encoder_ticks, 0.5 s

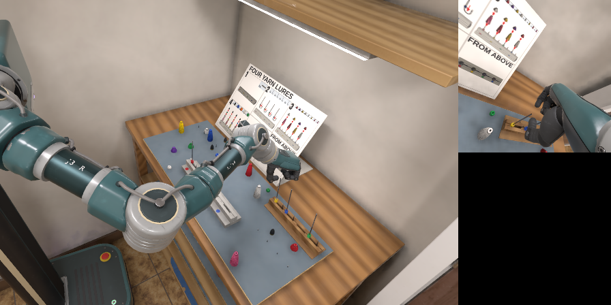R joints 63 47 -69 81 36 -58 48, 699 -271 137, 13 -11 -99, 98 -12 14, 13, tips 17 27 107, 17 66 108, 6 44 74, -10 40 66, -21 39 60. Torso joints 738. Camera 239 -706 750, 39 65 -66, 89 -44 10
2770,2580,1261,2974,2456,1389,2597,13,17,27,107,17,66,108,6,44,74,-10,40,66,-21,39,60,738

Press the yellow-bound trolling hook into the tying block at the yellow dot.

2742,2565,1258,2944,2437,1421,2604,4,18,33,107,19,57,108,6,44,74,-10,40,65,-21,39,59,738
